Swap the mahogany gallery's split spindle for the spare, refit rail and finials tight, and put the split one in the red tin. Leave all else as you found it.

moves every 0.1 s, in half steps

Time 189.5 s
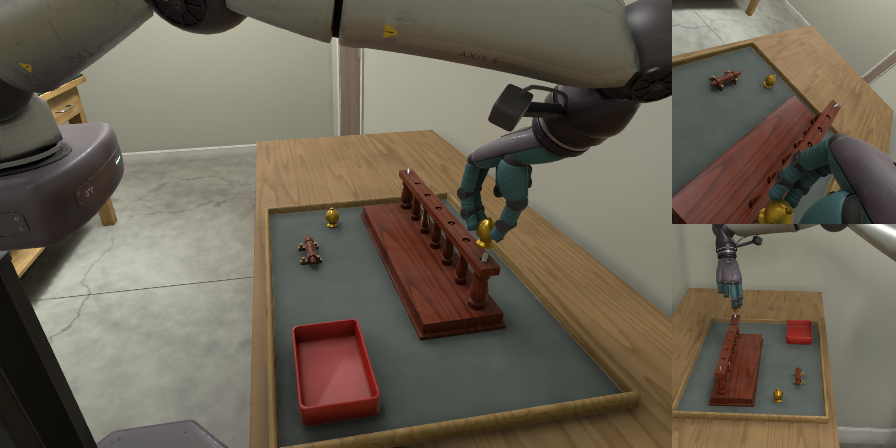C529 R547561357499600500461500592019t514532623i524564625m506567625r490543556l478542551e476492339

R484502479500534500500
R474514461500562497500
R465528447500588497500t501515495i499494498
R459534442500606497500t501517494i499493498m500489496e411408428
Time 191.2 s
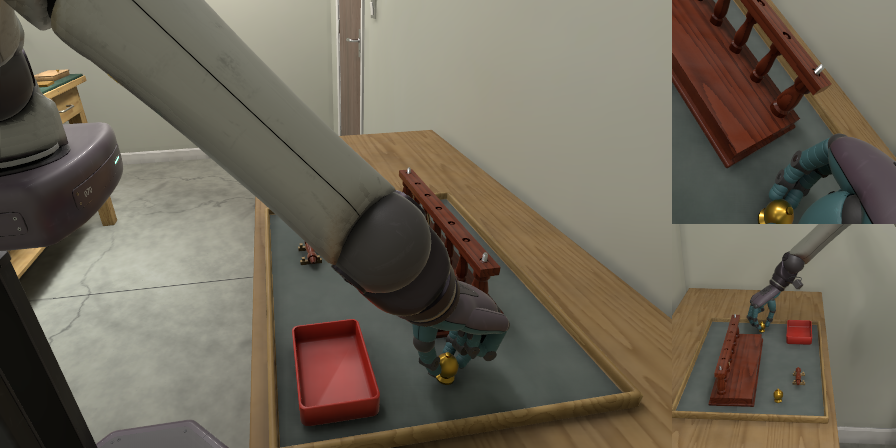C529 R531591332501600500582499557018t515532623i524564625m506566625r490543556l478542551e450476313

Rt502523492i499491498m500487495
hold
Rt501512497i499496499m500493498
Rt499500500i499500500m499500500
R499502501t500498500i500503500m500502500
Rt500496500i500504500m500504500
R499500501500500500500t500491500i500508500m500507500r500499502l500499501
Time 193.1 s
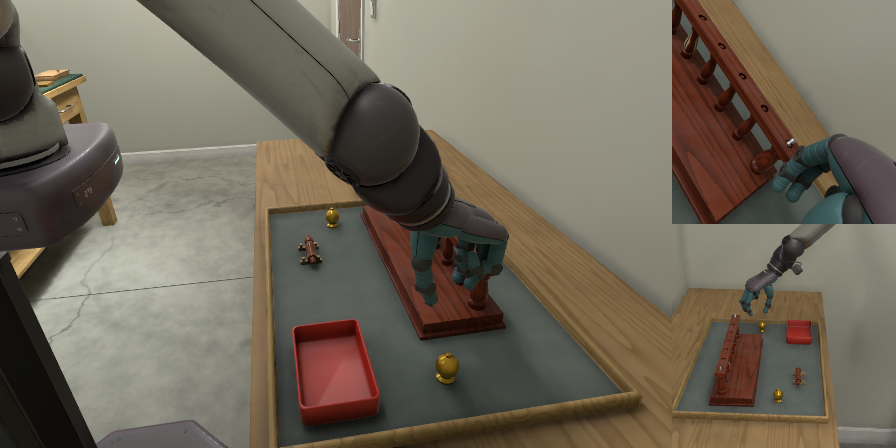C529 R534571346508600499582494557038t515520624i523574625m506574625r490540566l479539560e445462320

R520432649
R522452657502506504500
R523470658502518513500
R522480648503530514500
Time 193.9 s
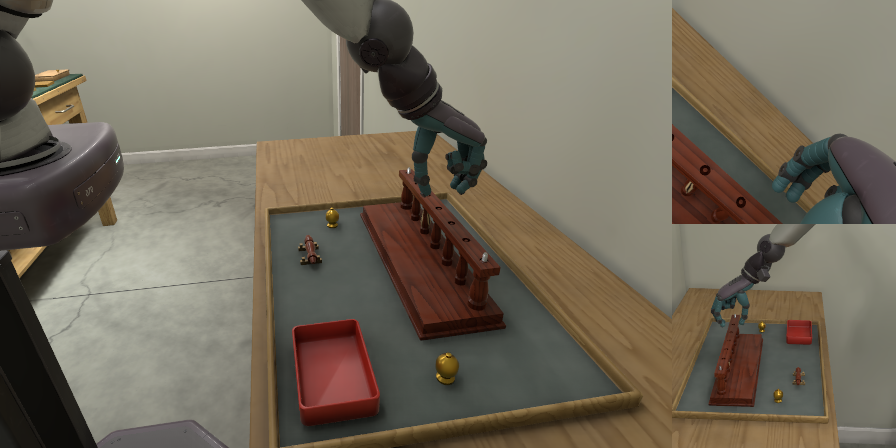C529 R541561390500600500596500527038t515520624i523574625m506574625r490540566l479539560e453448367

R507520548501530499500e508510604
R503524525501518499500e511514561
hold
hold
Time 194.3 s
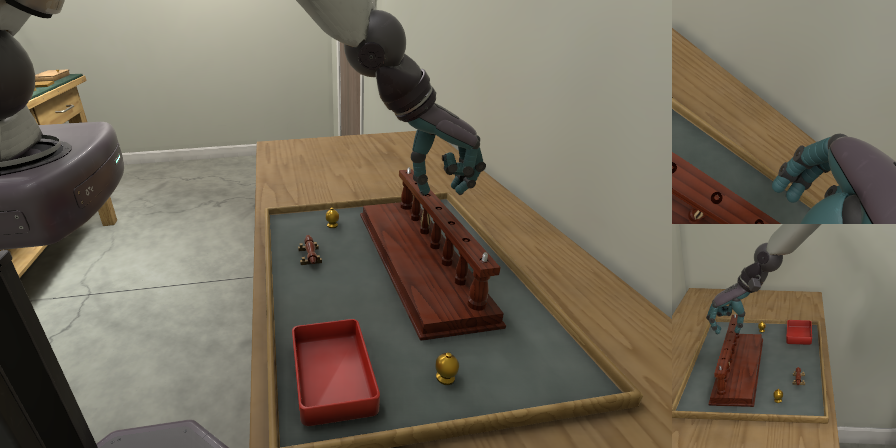C529 R542564395500600500599500517038t515520624i523574625m506574625r490540566l479539560e454449380

hold
hold
hold
R497520497t500502500i500499500
R497538497499498501500t501510498i500495499m500496499r500500499l500501498
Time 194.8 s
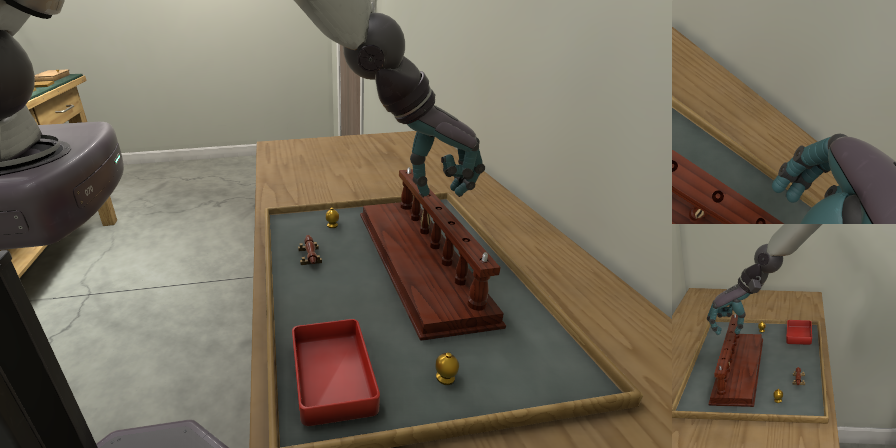C529 R541566395500600500599500517037t515522624i523573625m506573625r490540566l479539559e454449380

R497550497t500503500i500499500m500499500r500500501l500501500
R500542497t500510498i500495499m500495499r500500498l500500498
R497528497t499505501i500492501m501492501r500500501l500500501
R497514497t500501500i500499500m500499500
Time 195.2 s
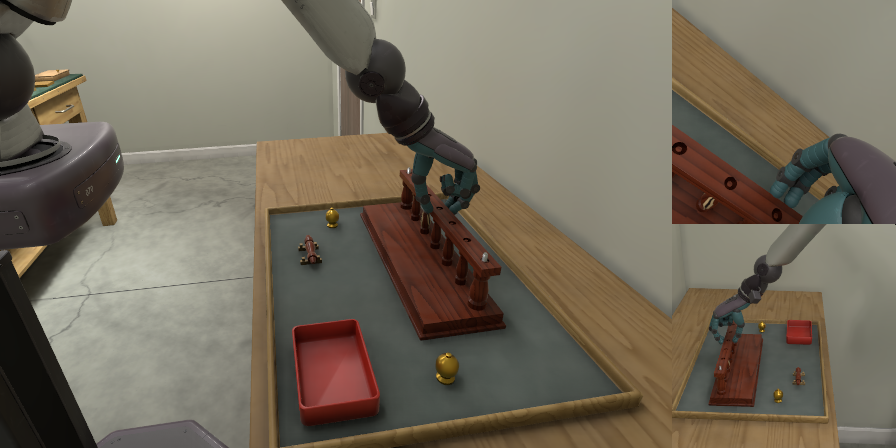C529 R542573395500600499598500518023t515529624i524567625m506567625r490540565l478539559e459453379

Rt500501500i500501500m500501500r500500499l501500500
Rt501508498i499496499m500497499r500500497l501500498
Rm500495499
Rt500508498i500494499m500495499r500500497l500500498
Rt500509498m500495499l500500498
Rt501511498r500501498
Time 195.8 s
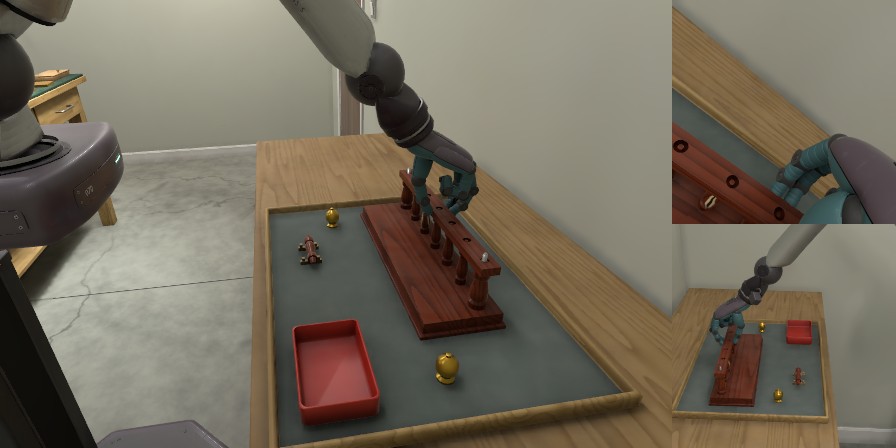C529 R541573395500600499598500518022t515530623i524567625m506567625r490540562l479539556e459453378

Rt501512497i499494498m500494498r500501498l500501498
Rt501513497i499493499m499493498
Rt501515496i499492499r500501498
Rt501516495i499491498m500492497l500500499
Rt502518495i499490497m500491497
R499498499
R499492499t502520494i498490497m499490497r499501499l500501499
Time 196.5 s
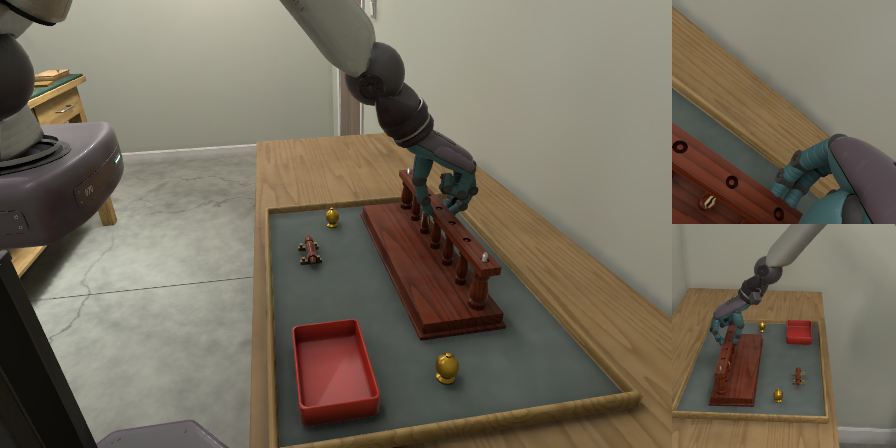C529 R541573395500600499598500518021t515530624i524566625m506566625r490542559l478540554e459453378

R499488499t502521493i498489497m499490496r499501498
R499484499t502522492m500489496l500501499
R497484500t502523491i499488496l500500499
R497484500t502524491m500488495r500500499
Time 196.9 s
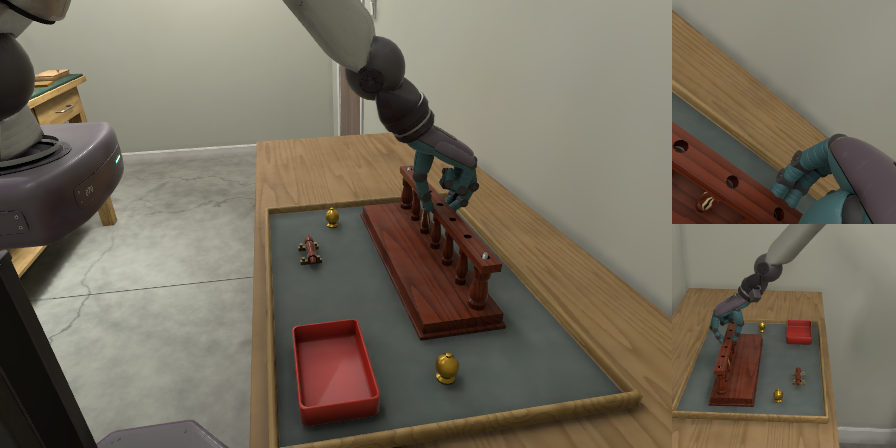C529 R541571395500600499598500518021t515531624i524566625m507566625r490543557l478541552e458452379

R497484500
R499488499
hold
hold
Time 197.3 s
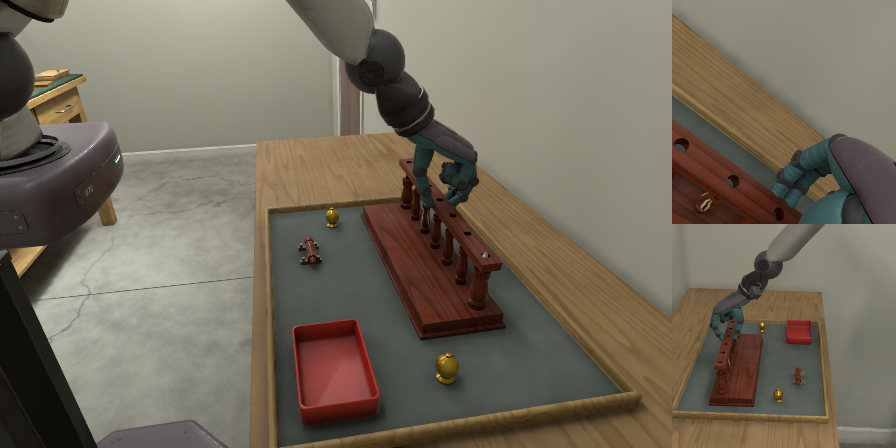C529 R541570395500600499598500518021t515531624i524566625m507566625r490542557l478541552e457451379

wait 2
R499504499
R499512499
R499518499
R499520499
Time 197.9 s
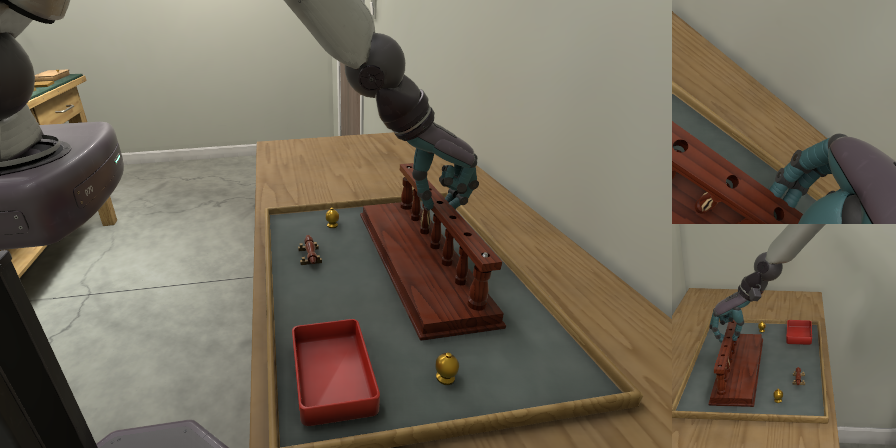C529 R541571395500600499598500518021t515530624i524566625m507566625r490542557l478541552e458452379

hold
Rt502518494i499491498m499491497r500501499l500500499
R499500499t501506498i500497499m500497499r500500499l500500499
Rt500503500i499499500m499498500r500498509l501498508
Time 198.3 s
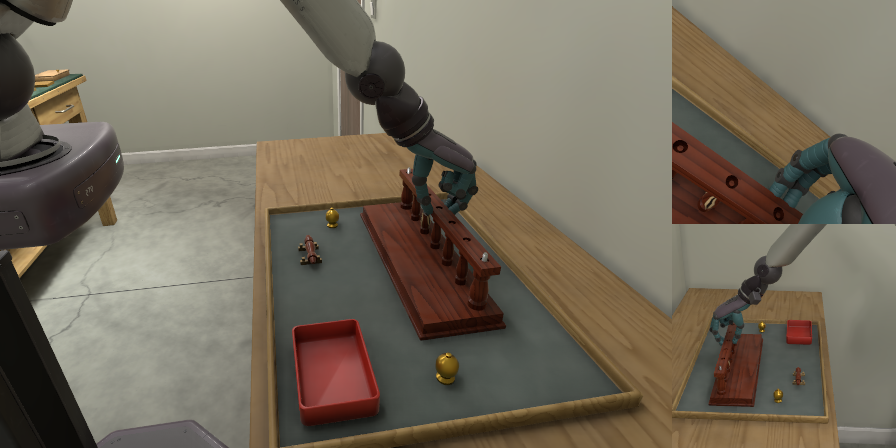C529 R541573395500600499598500518022t516530624i524566625m507566625r490543556l478541551e459453379

Rt500513497i499494499m499494498r500498508l501498507
Rt502523492i498489497m499489496r500500503l501500502
Rt502526490i498487496m500487495r500500497
Ri498487496r500500497
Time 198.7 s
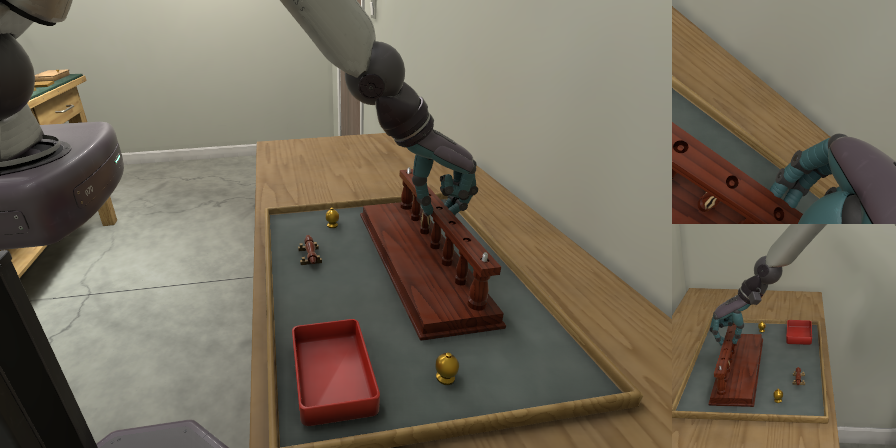C529 R541573395500600499598500518021t515531624i523566625m506566625r490541561l479540556e459453378

Rr500500497l501501498
Rt502525491l500501498
Rr500501497l500501498
hold
Rr500501498l500501498
hold
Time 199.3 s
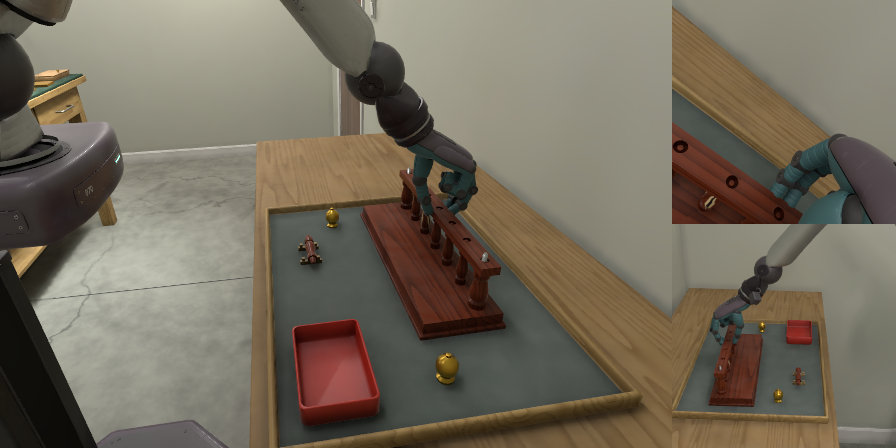C529 R541573395500600499598500518021t515531624i523566625m507566625r490542557l478542552e459453378

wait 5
R498498496
R498496496
R498492496
R499488499
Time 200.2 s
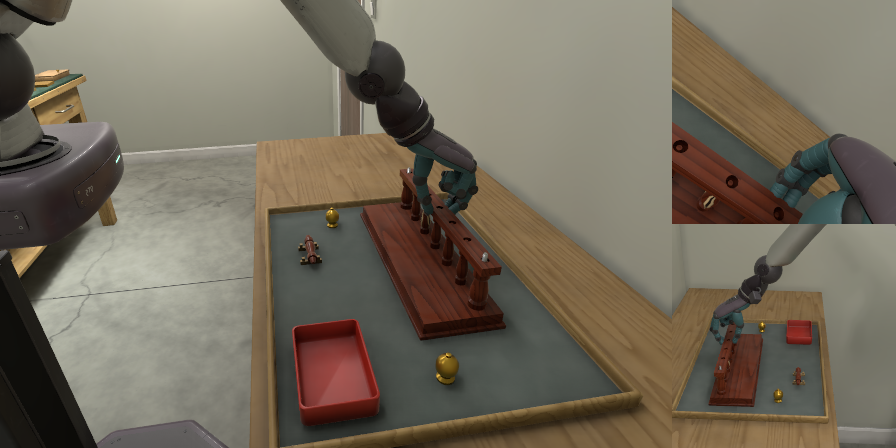C529 R541573395500600499598500518021t515531624i523566625m507566625r490542556l478542551e459453378

R499484499
R499482499
R499484499
R499484499
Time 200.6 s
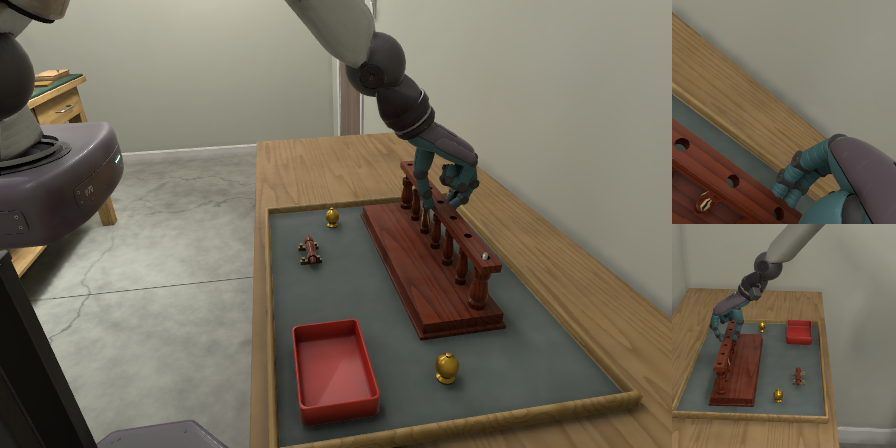C529 R542570395500600499598500518021t515531624i523566625m507566625r490542556l478542551e458452379

hold
hold
hold
hold
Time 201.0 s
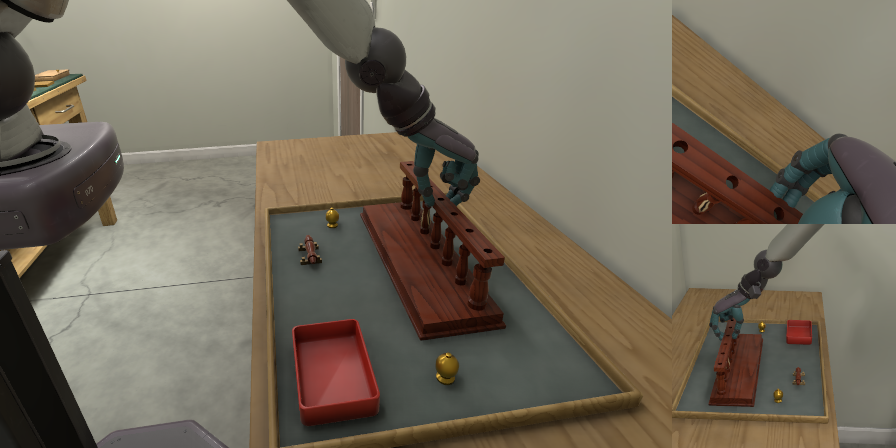C529 R542569395500600499598500518021t515531624i523566625m507566625r490542556l478542551e457451379

R496480499
R490464499
R469460495
R442474489
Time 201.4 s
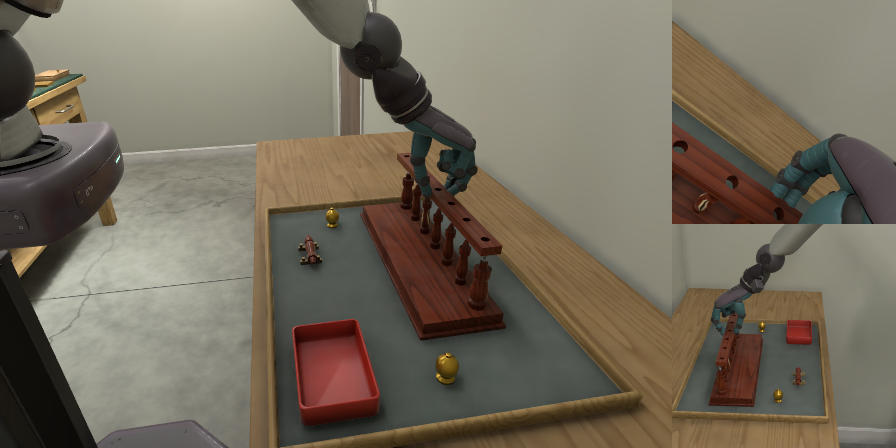C529 R539564394500600499598500518021t515531624i523566625m507566625r490542556l478542551e454448380

R415504482
R403532480
R423568485
R457592492
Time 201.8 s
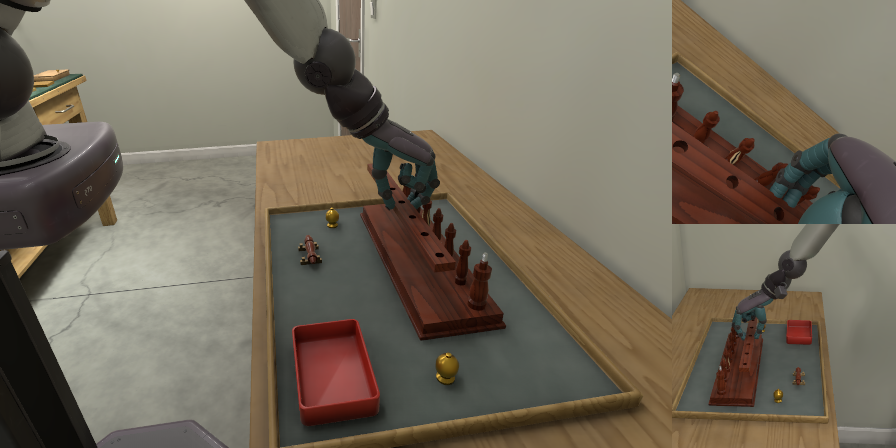C529 R525571392500600499598500518021t515531624i523566625m507566625r490542556l478542551e450445373

R484604496
R496596499
R497572500
R497544500
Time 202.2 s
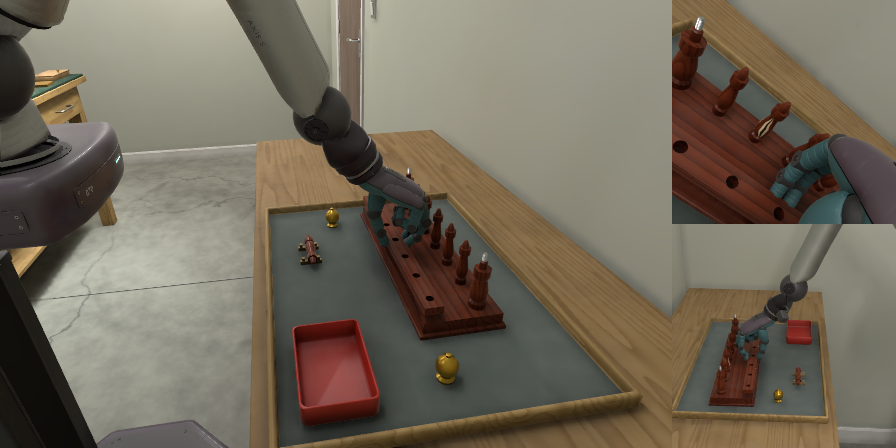C529 R524586392500600499598501518021t515531624i523566625m507566625r490542556l478542551e461455369

R499522499
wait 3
Rt501513496i500493498m499493497
R499498499t500501500i500499500m500499500
R499496499t500498500i500502500m500502500
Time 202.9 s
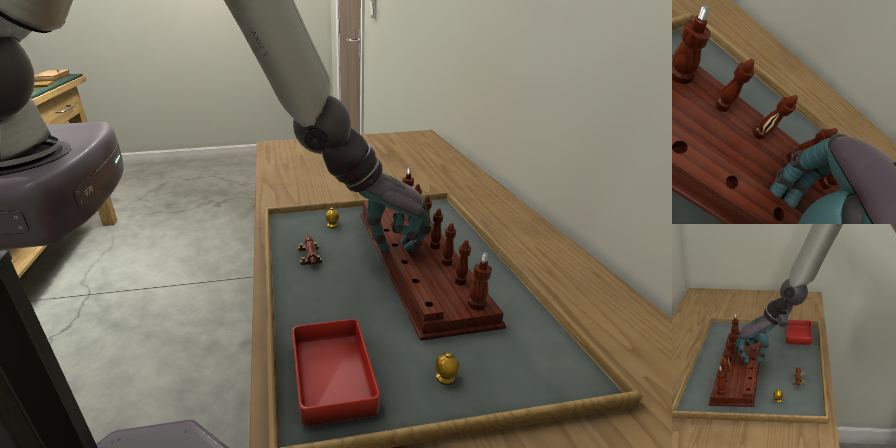C529 R524588392500600499598500518022t515530624i524566626m507567625r490542556l478542551e463457368

R497494500t500496500i499504500m500504500
R497480500t500493500i500506500m500506500r500499502l500499501
R496464499i500504500m500504500r500499504l501497503
R494446497i500501500m500501500l500499503
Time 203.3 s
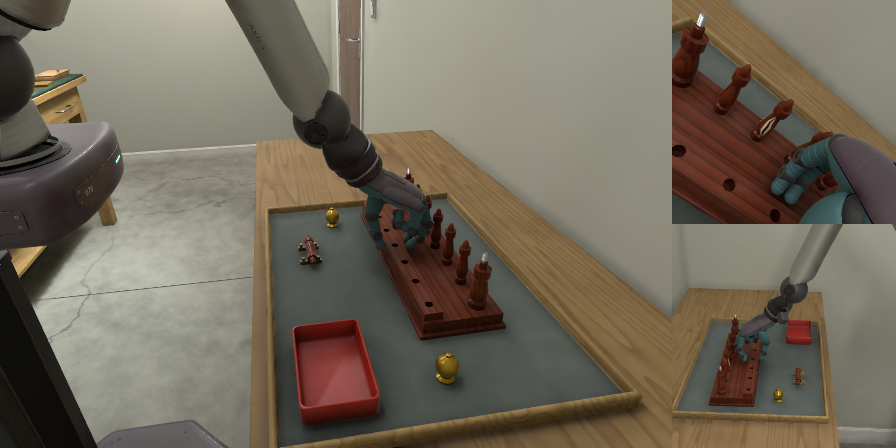C529 R524586392500600499598500518034t515523625i524572626m507572626r490541558l478541553e461455369

R489432497t500499500r500499506l501499505
R484418496
R480410495r500499504l501499504
R483418495r500500502l500500502
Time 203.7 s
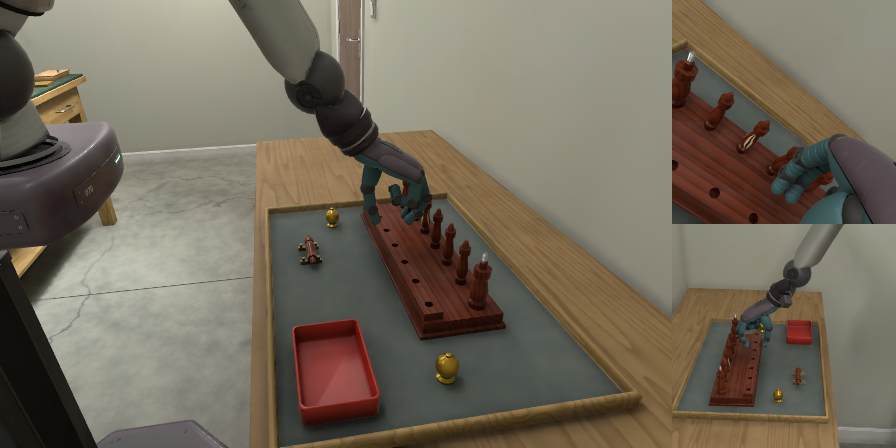C529 R522573391500600499598500518035t515522624i523572626m507572626r490540564l479539558e451446371

R484436496
R491462497r500500501l500500501
hold
hold
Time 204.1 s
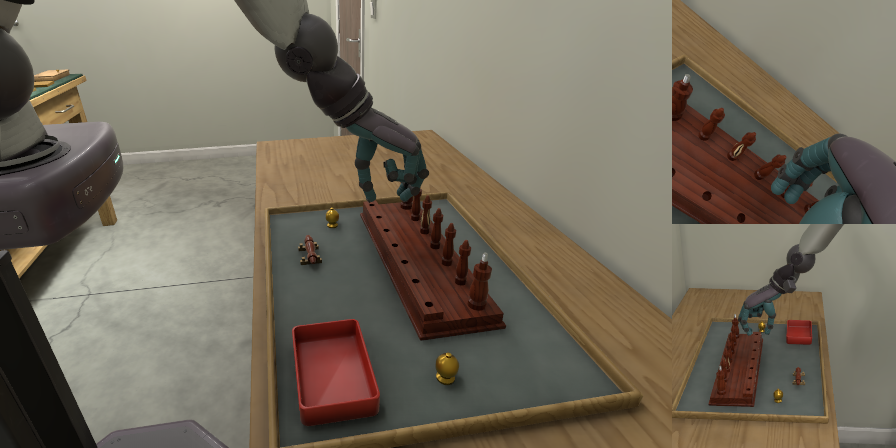C529 R520565391500600499598500518035t515522624i523572626m507572626r490540566l479539559e444441372

hold
hold
Rt500497501i500505501m499496498
Rt500486502i498516502m498483487
Rt500475500i496527500m499474469
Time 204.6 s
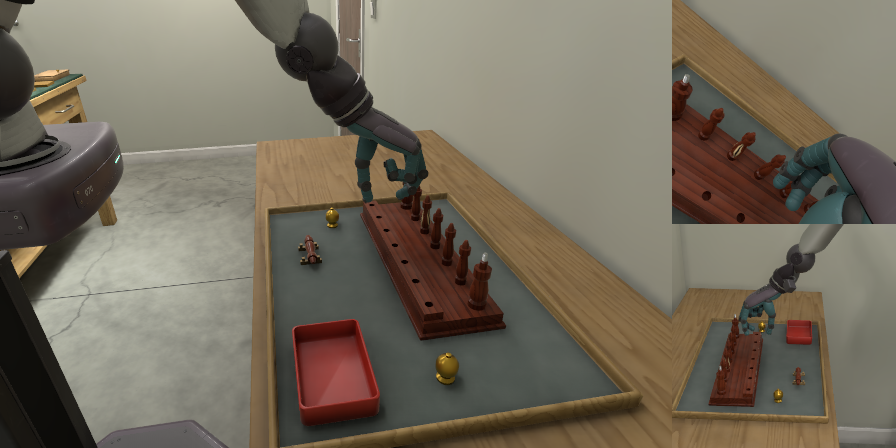C529 R520565391500600499598500518043t515513626i522584628m505559616r490540566l479539560e444441373

Rt500472498i493526497m500478460
Rt500479497i494517496m501491469
Rm501499482
Rt500496499m501500492
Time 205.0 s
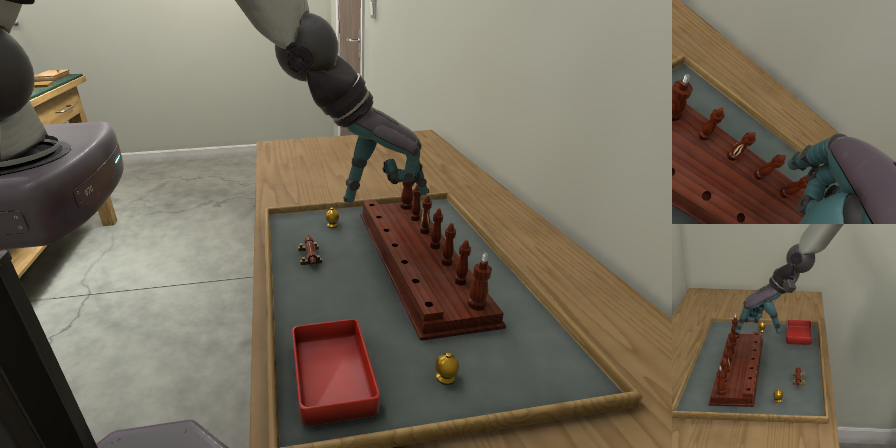C529 R520565391500600499598500518072t515488623i516606624m506544577r490540566l479539560e444441373

Rm500500496
Rt500511502i499495502
R499500501501494496500i499488502m500500499
R499502504501486490500t500514500
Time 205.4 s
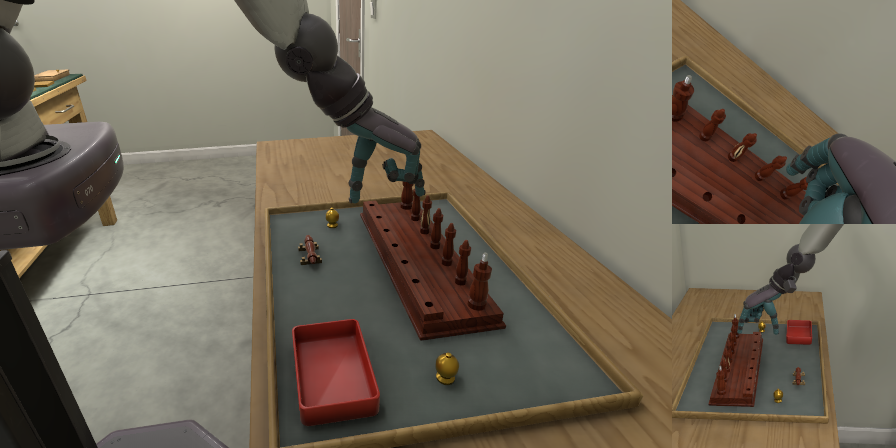C529 R520565391501600499598499519057t515498625i515596626m506544574r490540566l479539560e444441372

R500506506502476483500t500510500i500488500
R502506510502466474500t500510500i500490500
R503508514502454469500t500512500i500490500
R502508518499446463500t500511500i500489500e528562355
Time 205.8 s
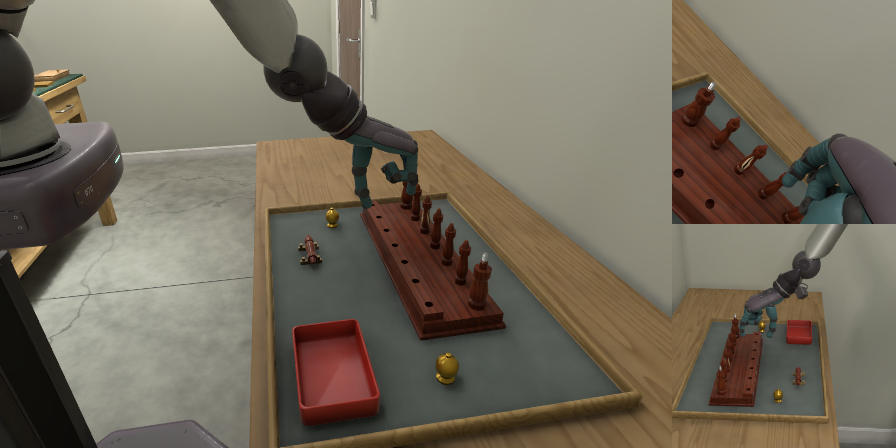C529 R521566393515599501591486540037t515512625i515583626m506544574r490540566l479539560e447445355

R503506520496440460500t500510500i500490500
R503506520492440459500t500509500i500488500
R503508520489438459500t500508500i500494500
R503510520485438461500t500502500i500494500
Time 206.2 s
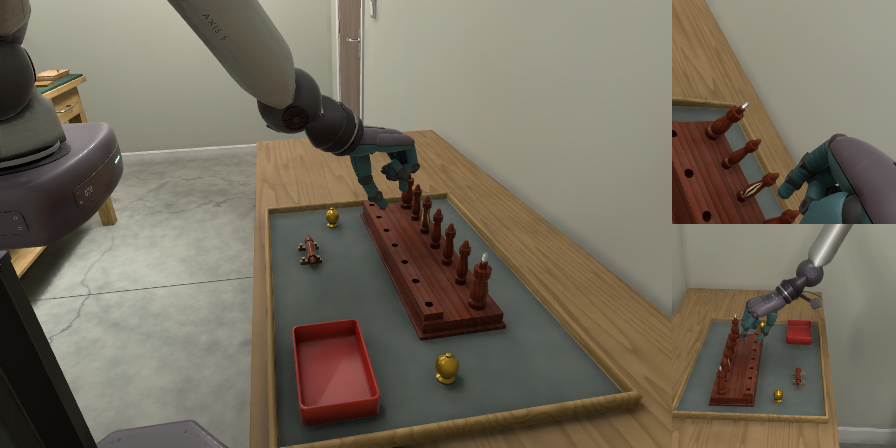C529 R523568397536593505565470570020t515523625i515572626m506543574r490540566l479539560e451457334

R502510518481440462500t500503500
R502512516477440464500t501505498i501491498m500500499r500500499l500500499
R502512516474442464500t500501499i500498499m499500500r499500500l501500500
R503512517472444462500t500501500i500501500m500500501r499500500
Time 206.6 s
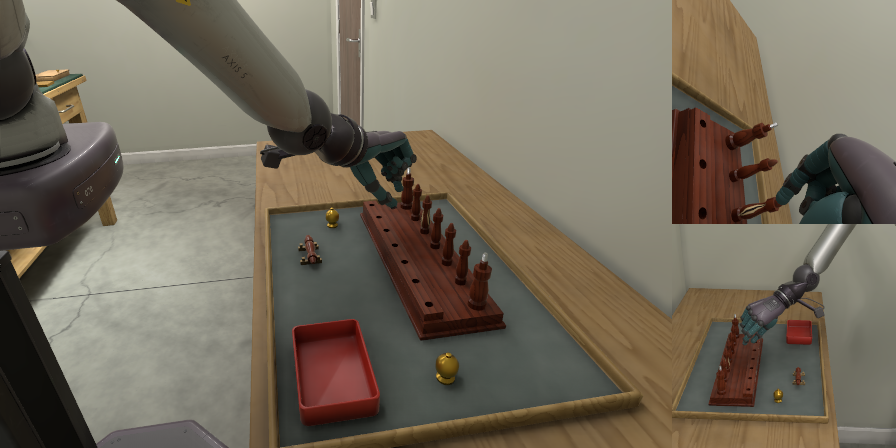C529 R525569400553584508530472591014t515525624i515566625m506543574r490540566l479539559e452469321

R502512518469446460500m500500501r500500501
R502512518467448460500
R502510518465454461500e509546479
R505510515468460464500e512534490
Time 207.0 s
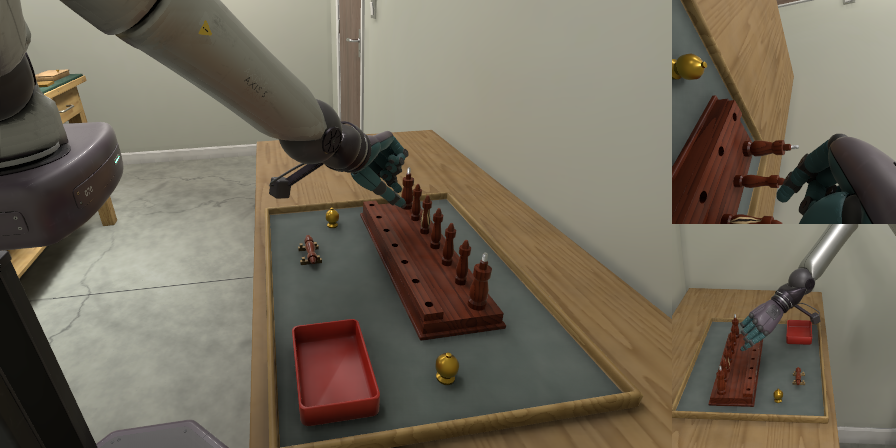C529 R526571403569572511497488599015t515526624i515568625m506543575r490540567l479539560e454478315

R509514514475470471500e517526502
R516520512483478481500e521524507
R519520509488488489500e520528505
R519518507494494494500e517528502
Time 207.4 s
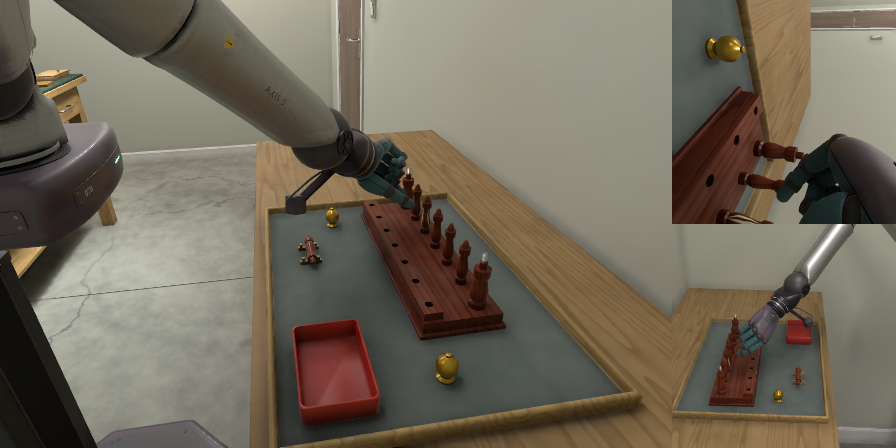C529 R529574405575565513484499599015t515526624i515568625m506543575r490540567l479539560e457483315

R511512503
hold
hold
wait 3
R497498503
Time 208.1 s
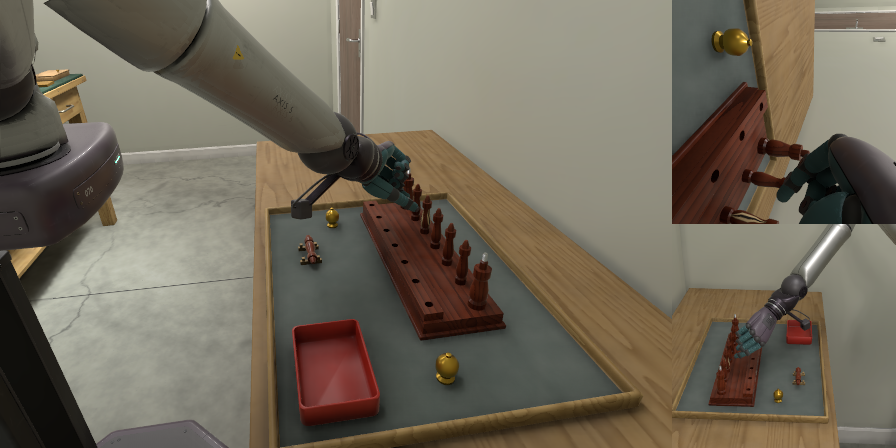C529 R531575405575564513483500599015t515526624i515568625m506543575r490540567l479539560e458485315

hold
hold
hold
hold
R509508503
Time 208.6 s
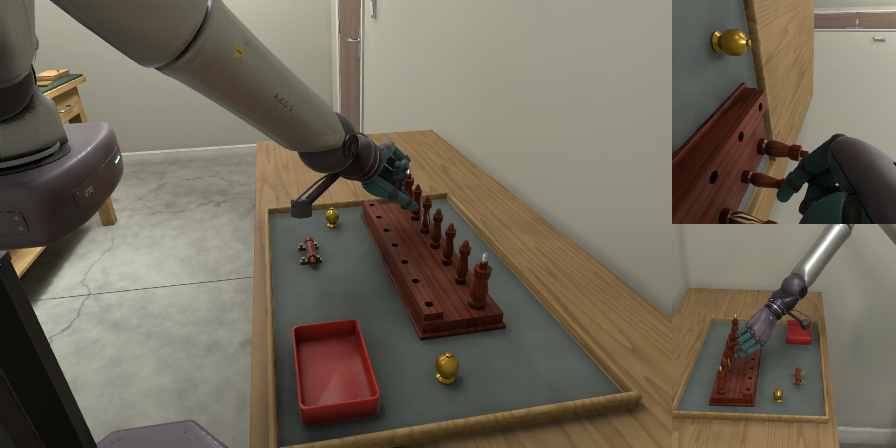C529 R531575406575564513483500599015t515526624i515568625m506543575r490540567l479539560e458485316

R521518504t500501500i500499500e514534497
R528526505t500505499i500495499m500500499r500500499l500500499e521534507
R530526506t500501500i499500500l499500500e526516522
R526524505i499500500m500501500
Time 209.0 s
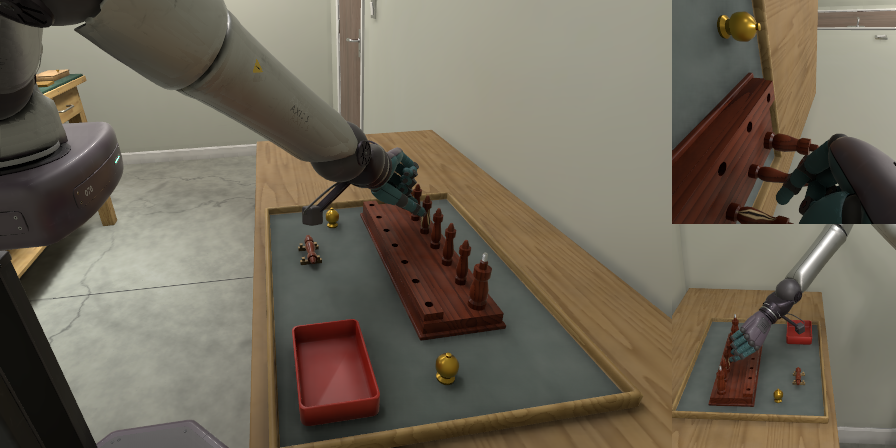C529 R535579406575565513483500599011t515529624i515566625m506543574r490540566l479539559e461489317

R521518507t500503500i500497500m500500501
R514512503t500504500l501500500
R507506501i501496500
Rt499503500i500496500
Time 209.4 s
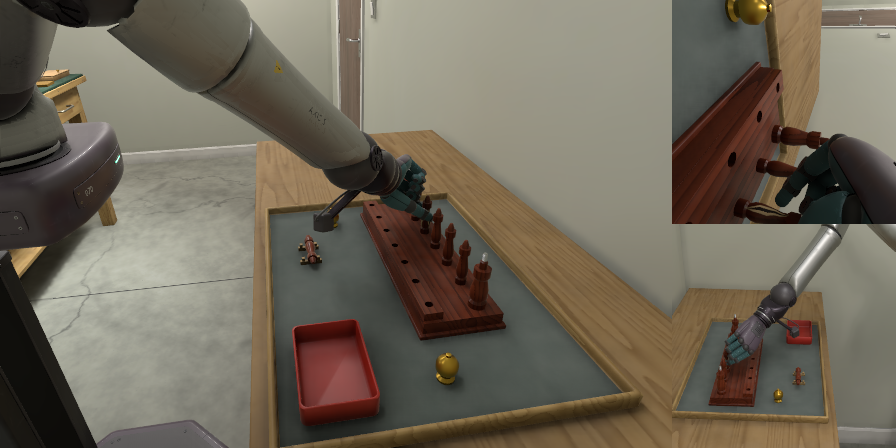C529 R538581407575565513483500599007t515531624i516563625m506543575r490540566l479539559e464490320

Rt499503500i500496500
Rt500503500i500496500
Rt500504500i500496500
Rt501500500i500499500
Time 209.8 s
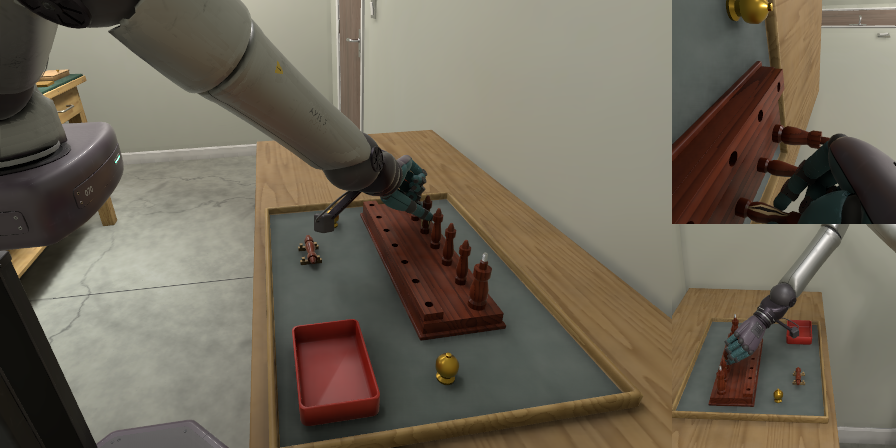C529 R538582407575564513483500599003t515534624i516559626m506543575r490540566l479539559e464490320

Rt501503499i501496499m500500499
Rt501508497i501492497m500500497r500501498l500500498
Rt501511496i502490496r500500497
R497492500t500509497i501492497m500500497r500500497l501500497
